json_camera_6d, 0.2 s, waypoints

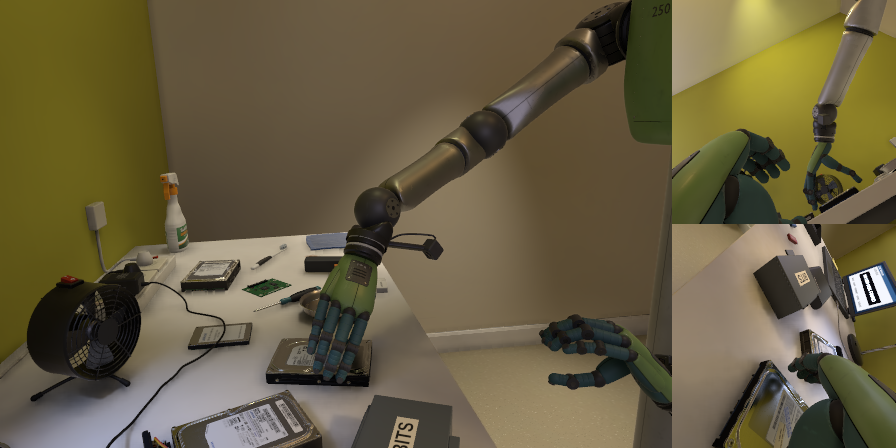R 8 187 686, -30 91 27, -12 25 -96, 96, tips 16 -21 118, 21 114 119, 3 115 121, -12 116 116, -28 112 96. L 304 185 641, -95 20 23, 25 95 20, 50, tips 15 -14 124, 21 -79 125, 4 -79 125, -12 -80 122, -27 -82 109. Camera 373, -4 -97 -24
{"right": {"position": [0.008, 0.187, 0.686], "rotation": [0.946, 0.323, -0.031, -0.117, 0.249, -0.961], "gripper": 0.096, "thumb": [0.016, -0.021, 0.118], "index": [0.021, 0.114, 0.119], "middle": [0.003, 0.115, 0.121], "ring": [-0.012, 0.116, 0.116], "little": [-0.028, 0.112, 0.096]}, "left": {"position": [0.304, 0.185, 0.641], "rotation": [0.182, -0.252, 0.951, 0.250, 0.947, 0.203], "gripper": 0.050, "thumb": [0.015, -0.014, 0.124], "index": [0.021, -0.079, 0.125], "middle": [0.004, -0.079, 0.125], "ring": [-0.012, -0.080, 0.122], "little": [-0.027, -0.082, 0.109]}}

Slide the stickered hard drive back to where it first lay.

{"right": {"position": [0.010, 0.157, 0.682], "rotation": [0.946, 0.323, -0.031, -0.116, 0.250, -0.961], "gripper": 0.096, "thumb": [0.015, -0.021, 0.118], "index": [0.021, 0.115, 0.119], "middle": [0.004, 0.115, 0.120], "ring": [-0.012, 0.116, 0.116], "little": [-0.028, 0.113, 0.096]}, "left": {"position": [0.304, 0.185, 0.640], "rotation": [0.181, -0.252, 0.951, 0.250, 0.947, 0.203], "gripper": 0.050, "thumb": [0.015, -0.014, 0.124], "index": [0.021, -0.079, 0.125], "middle": [0.003, -0.079, 0.125], "ring": [-0.013, -0.079, 0.122], "little": [-0.028, -0.082, 0.109]}}
